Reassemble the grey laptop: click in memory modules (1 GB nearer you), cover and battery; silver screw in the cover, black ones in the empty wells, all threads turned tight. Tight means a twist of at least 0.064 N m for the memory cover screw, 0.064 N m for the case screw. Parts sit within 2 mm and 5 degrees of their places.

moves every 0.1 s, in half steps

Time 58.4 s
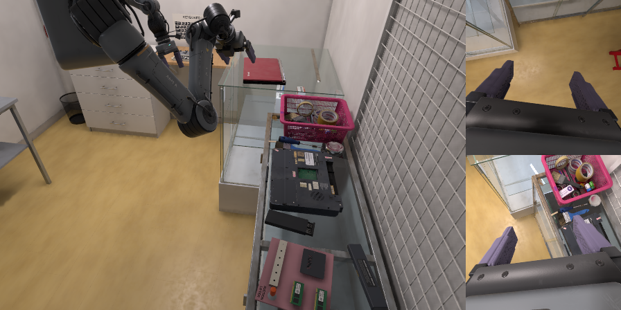C537 R510597523538577552591480463094e477610437 L433638602533592480452498412094e342543621

R527464510476466450500
R528456514469460442500
R528448520463454435500
R527440524460450429500
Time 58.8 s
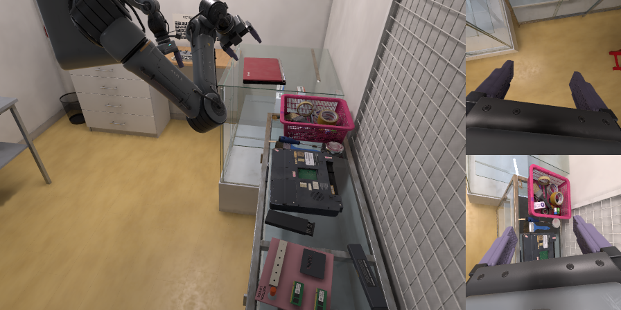C537 R517586527557566549573432506094e484605436 L433638602533592480452498412094e342543621

R520434530454446423500
R513428536449444416500
R506426542444444413500
R495428548438442408500
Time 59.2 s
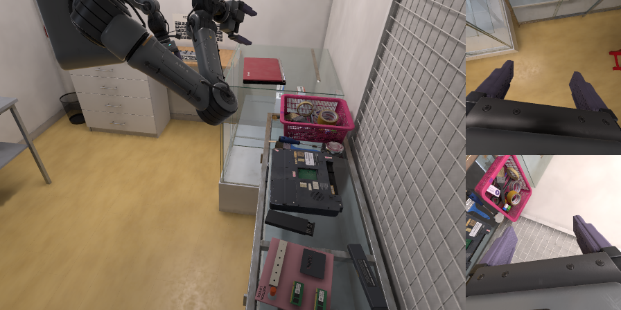C537 R520569535572544554505419558094e491598436 L433638602533592480452498412094e342543621

R482434552433442403500
R470440555430442400500
R460450557427444396500
R450466556425444395500e530454487
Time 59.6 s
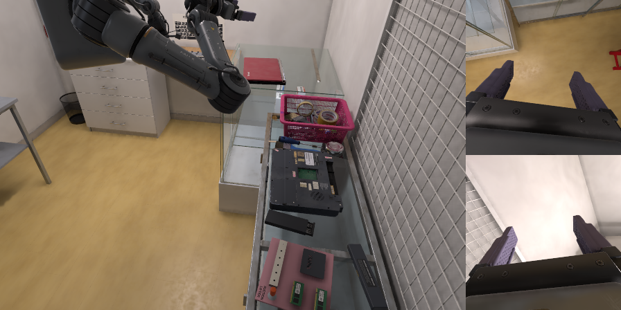C537 R512557548570520569432487572094e500586433 L433638602533592480452498412094e342543621

R444484551425446395500e520464489
R437504546425448395500e520462489
R439518538425448395500
R447536527425448395500
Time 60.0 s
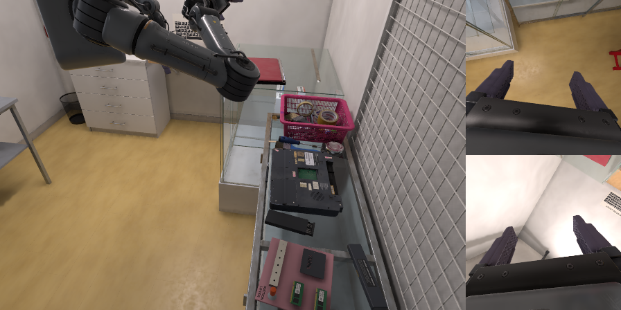C537 R499559557551514585440576524094e505576431 L433638602533592480452498412094e342543621

R456554515425448397500e521442478
R472568496424448399500e519442475
R487578481424450407500
R502582465428452415500
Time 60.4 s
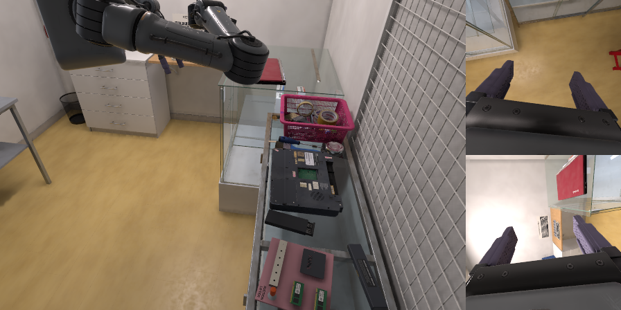C537 R494574555533533588513591461094e510563426 L433638602533592480452498412094e342543621

R513582452430452424500
R520576439435456436500
R528566431439460445500
R530558429443464452500
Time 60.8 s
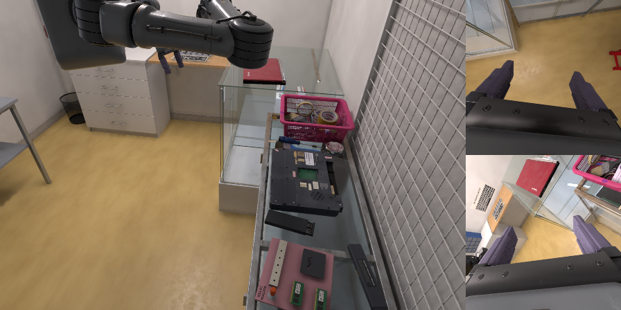C537 R498589543528556578562552441094e511551420 L433638602533592480452498412094e342543621

R532548430449468461500
R529538433454472470500
R526530438461478477500
R523522449469484483500
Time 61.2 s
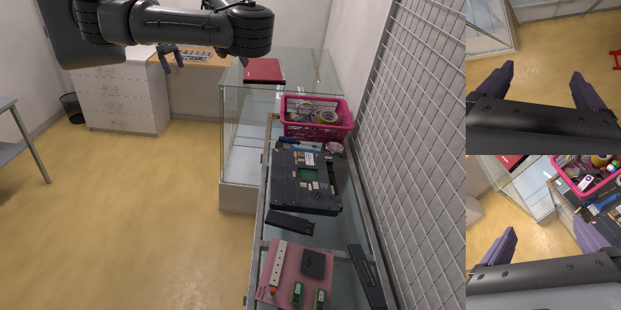C537 R505599527530575560584509447094e511544416 L433638602533592480452498412094e342543621

R515516461477488489500
R510508475484492494500
R505504486493496496500
R501502496498498499500
